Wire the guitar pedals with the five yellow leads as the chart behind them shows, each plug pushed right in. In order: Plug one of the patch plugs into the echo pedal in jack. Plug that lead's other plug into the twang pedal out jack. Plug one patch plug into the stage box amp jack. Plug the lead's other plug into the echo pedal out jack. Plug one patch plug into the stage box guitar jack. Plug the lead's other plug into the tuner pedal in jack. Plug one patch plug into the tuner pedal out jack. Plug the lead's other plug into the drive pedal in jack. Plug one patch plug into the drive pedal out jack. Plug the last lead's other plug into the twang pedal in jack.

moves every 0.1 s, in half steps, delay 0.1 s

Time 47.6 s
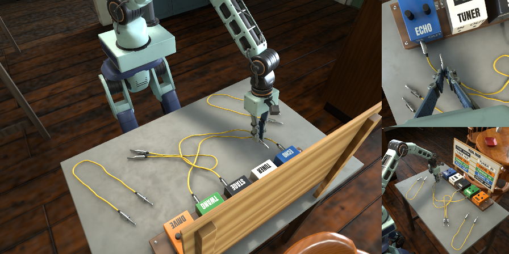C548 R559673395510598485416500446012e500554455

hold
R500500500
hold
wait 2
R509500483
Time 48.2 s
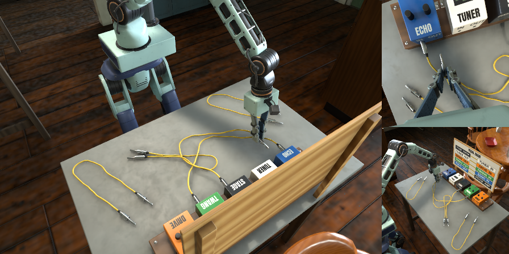C548 R559673395510598485416500446012e500554455

R517500468498500500500
R521502466
R518502472
R516500475
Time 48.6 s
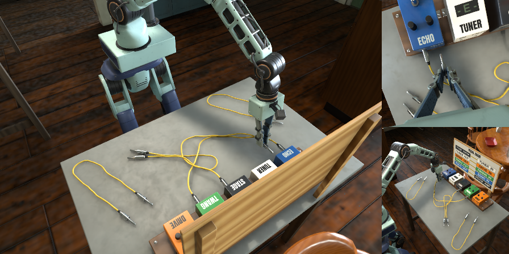C548 R563673390509598485416500446012e501558452

R514500477
R516500477
R518500474
R518500472
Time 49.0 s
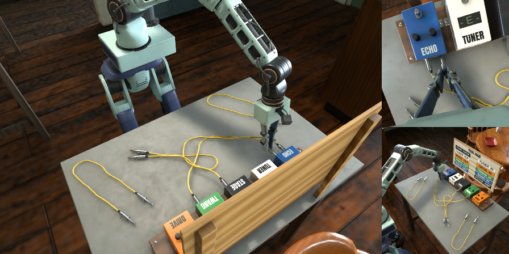C548 R566673384509598485416500446012e503565449

R517500470498500498500
R519502466
R521500464
R519498468
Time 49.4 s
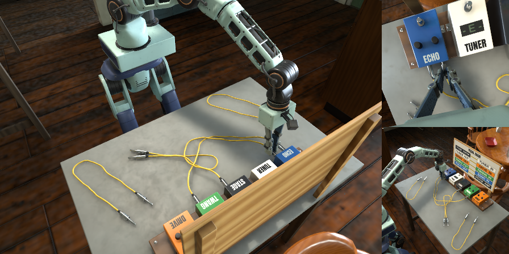C548 R569674380508599486416499446012e504572445

hold
R505498490
R501498494
R500498496
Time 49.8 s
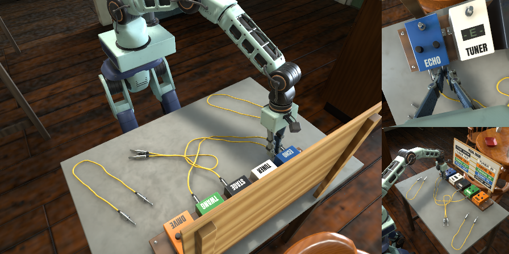C548 R569674379509599485416500446012e504572445

R500498498
hold
hold
R500496498500500500514
